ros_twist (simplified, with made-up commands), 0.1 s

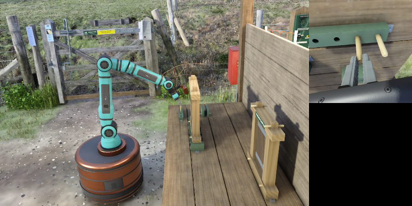R 580 390 100, 36 27 -89, -60 80 0, 11. Base. Camera 1536 -1554 1011, -49 78 -38, 86 50 -8

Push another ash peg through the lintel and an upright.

twist: {linear: {x: 0.006, y: -0.020, z: 0.174}, angular: {x: 0.10, y: 0.01, z: -0.09}}
gripper: {position: 0.000}
cmd_vel: {linear: {x: 0.000, y: 0.000}, angular: {z: 0.00}}
